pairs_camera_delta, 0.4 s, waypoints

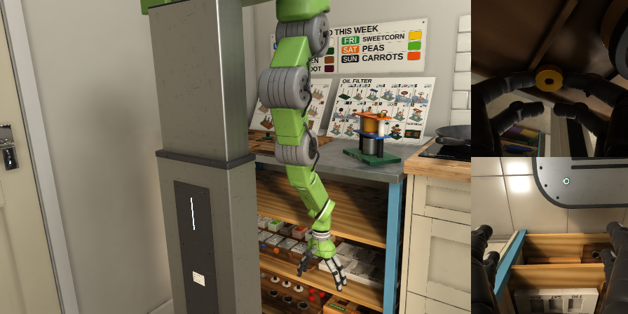R 290 408 1277, 6 97 25, -76 -12 63, 126, tips 18 -74 147, 18 74 147, -18 74 147, -18 -74 147. L -120 -67 1773, 1 100 0, 98 -1 -18, 24, tips 18 19 130, 18 -21 130, -18 -13 127, -18 13 127. Base. Camera 1247, -6 -97 -25

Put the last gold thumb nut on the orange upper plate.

R: position x=+0 y=+0 z=+0 index index_x=+0 index_y=+0 index_z=+0 | L: position x=+9 y=-13 z=-7 rotation rx=-0.2 ry=+2.1 rz=+0.1 grip=-15 thumb thumb_x=+0 thumb_y=-7 thumb_z=-2 index index_x=+0 index_y=+11 index_z=-3 middle middle_x=+0 middle_y=+3 middle_z=+0 ring ring_x=+0 ring_y=-2 ring_z=+0 | base forward=+0 left=+0 turn_left=+0.0
